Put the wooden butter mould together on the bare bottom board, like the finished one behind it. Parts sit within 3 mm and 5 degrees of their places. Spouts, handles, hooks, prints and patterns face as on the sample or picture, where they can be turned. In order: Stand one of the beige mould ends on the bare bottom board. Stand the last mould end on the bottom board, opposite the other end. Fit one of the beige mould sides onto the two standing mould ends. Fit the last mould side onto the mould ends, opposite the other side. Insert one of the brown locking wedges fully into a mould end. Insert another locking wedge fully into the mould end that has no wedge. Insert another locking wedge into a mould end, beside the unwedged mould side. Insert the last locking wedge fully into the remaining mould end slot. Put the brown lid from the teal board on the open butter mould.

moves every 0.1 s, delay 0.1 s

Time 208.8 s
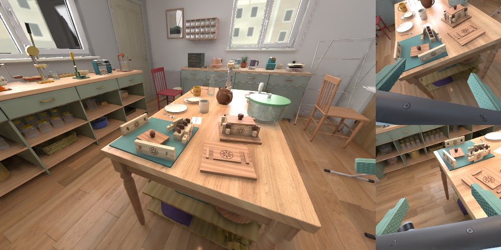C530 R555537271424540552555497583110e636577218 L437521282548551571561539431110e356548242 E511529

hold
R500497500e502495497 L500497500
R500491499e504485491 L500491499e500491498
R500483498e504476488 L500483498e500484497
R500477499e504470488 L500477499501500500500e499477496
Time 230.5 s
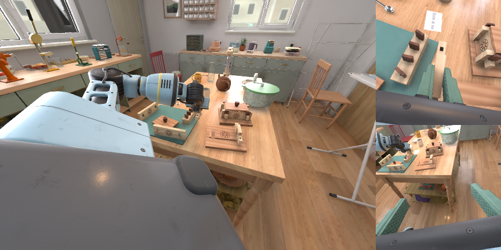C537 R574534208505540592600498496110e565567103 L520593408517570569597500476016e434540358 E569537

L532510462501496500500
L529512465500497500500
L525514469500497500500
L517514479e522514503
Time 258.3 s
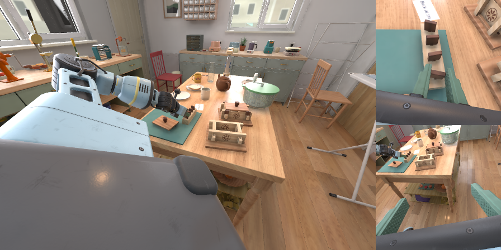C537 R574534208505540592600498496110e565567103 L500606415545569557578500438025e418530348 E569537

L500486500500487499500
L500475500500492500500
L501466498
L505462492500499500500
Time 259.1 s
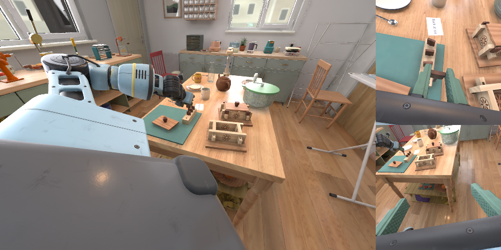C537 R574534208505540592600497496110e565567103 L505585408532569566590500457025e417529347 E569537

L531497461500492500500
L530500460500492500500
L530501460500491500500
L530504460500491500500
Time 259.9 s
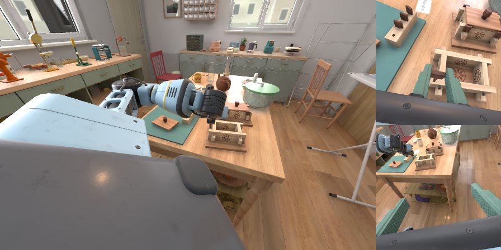C537 R574534208505540592600498496110e564567103 L531586374515569571598500480025e451551363 E569537

L506514492
L501509498
hold
hold
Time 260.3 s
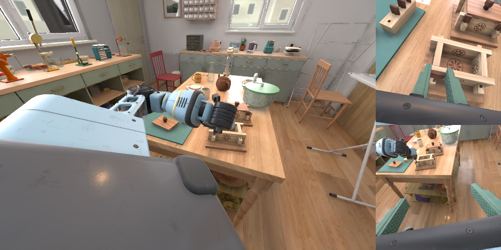C537 R574534208505540592600498496110e565567103 L534592370512569572599500483025e458556363 E569537

hold
L501502503501501500500
L501505507502501500500
L500506508
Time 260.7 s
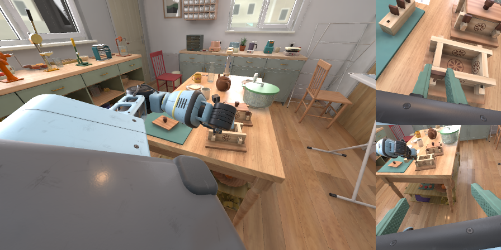C537 R574534208505540592600498496110e565567103 L534592371513568572598500482025e458556363 E569537

L500505506501501499500
L500505503
L500505501
L500506499501500500500
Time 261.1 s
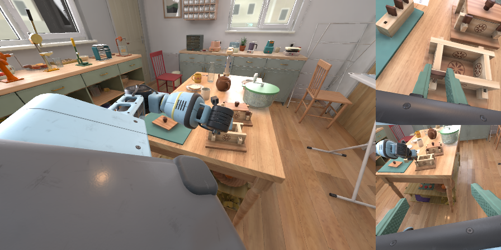C537 R574534208505540592600498496110e565567103 L534595373514567573598500481025e456556363 E569537

L500507498
L500510499
L500510500
L500510500
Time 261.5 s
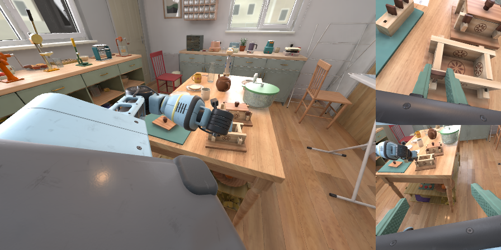C537 R574534208505540592600497496110e565567103 L534596372514565574598499482025e456557364 E569537

L500510500499500501500
hold
L500509501
hold
L500512501
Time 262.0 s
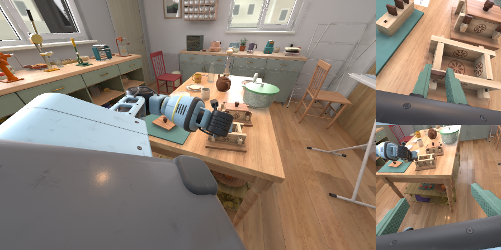C537 R574534208505540592600497496110e565567104 L534596372514564575598499482025e457557364 E569537

L500515502
hold
L500513501
hold
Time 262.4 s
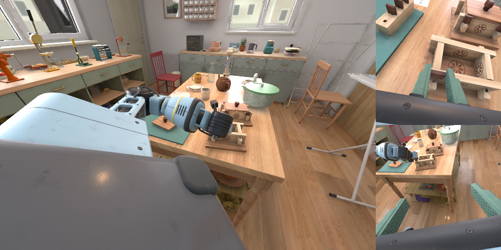C537 R574534208505540592600497496110e565567104 L535597373515564576598499482025e457557364 E569537

hold
L500509501
L500505501
L500503501
L500501501497500501500
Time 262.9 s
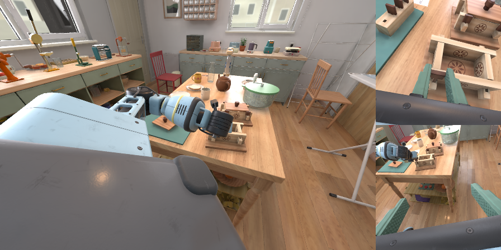C537 R574534208505540592600497496110e565567103 L534597372514565575598499482025e457557363 E569537

L500500501497500501500
L500500501497500501510
L500500501498500501509
hold
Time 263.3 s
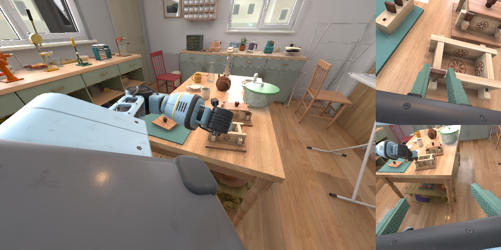C537 R574534208505540592600498496110e565567103 L534596373514568572598500482035e456557363 E569537

hold
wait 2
L499491500
L499483500498500500500
L500486500493500501500
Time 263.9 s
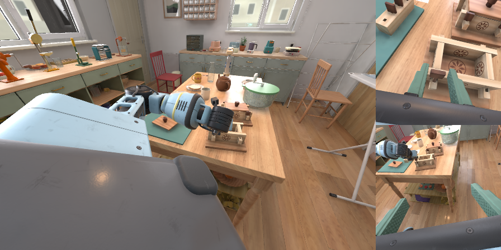C537 R574534208505540592600498496110e565567103 L534595373513568572598500482034e456556363 E569537

L500493500487500503466
L500498499483500503500
L500500499481500503500
L500501499481500504500
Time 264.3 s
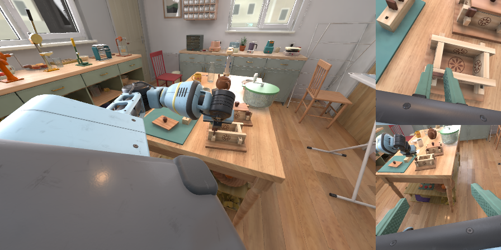C537 R574534208505540592600498496110e565567103 L534591373511580559598500482013e455553363 E569537

L500502499481500504500
L500503499481500503500
L500502499482500503500
L500501499484500503500
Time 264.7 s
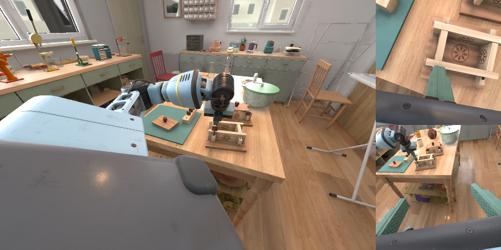C537 R574534208505540592600498496110e565567103 L534592372506594534598500482000e455552364 E569537

L500501499487500503500
L499506499491500502500
L499510500
L499510499499500500500
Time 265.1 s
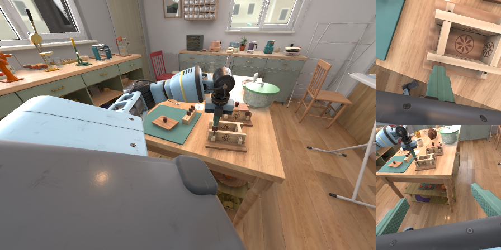C537 R574534208505540592600498496110e564567103 L534593372502599514598500482000e457553364 E569537

L500510497
L500511498
L500516501
L501520503
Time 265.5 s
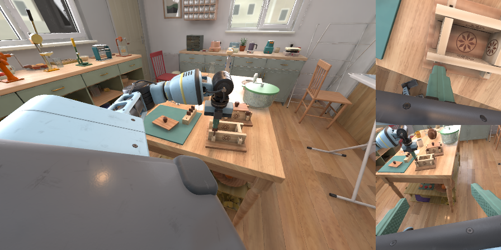C537 R574534208505540592600497496110e565567104 L534596371503599513598499482000e457553364 E569537

L501525504
L502528504
L501531504
L501528504
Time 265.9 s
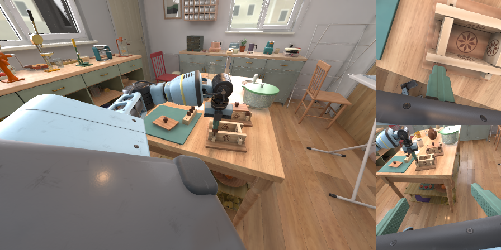C537 R574535208505539592600497496110e565567104 L535597372503599514598499482000e457554365 E569537

hold
hold
L501521504
L501522504
L501525505
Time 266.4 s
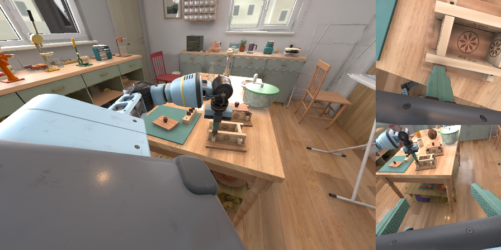C537 R574534208505540592600497496110e565567104 L535599372503599514598499482000e457554365 E569537

L501529505e500500500
L501530505e499500500
L501529505e499505499
Le499507499
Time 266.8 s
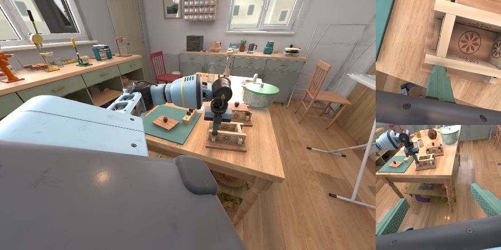C537 R574534208505540592600497496110e565567104 L535602372503599513598499482000e457554365 E569537

L501523505
hold
hold
L500518504
L500514504
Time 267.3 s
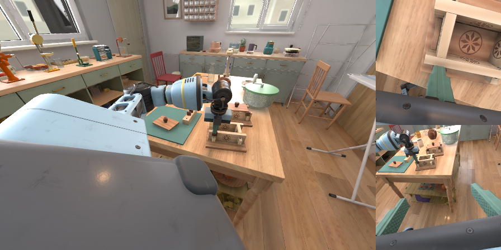C537 R574535208505539592600497496110e565567104 L535603372503599513598499482000e457555365 E569537

L500509503
L499505503
L499503502
L499502502
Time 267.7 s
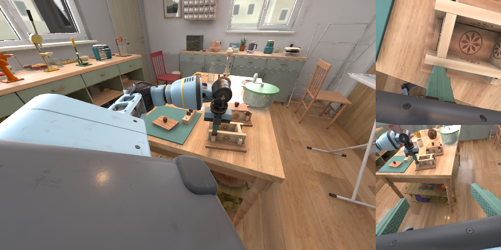C537 R574535208505540592600498496110e564567103 L534603371502599513598500482000e456555364 E569537

L500501502
L500500502
L500500501
L500499501
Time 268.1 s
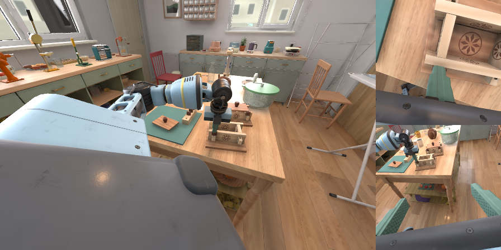C537 R574535208505540592600498496110e564567103 L534602372502599513598500482000e456554363 E569537

hold
hold
hold
L499491501
L497484504501500500538
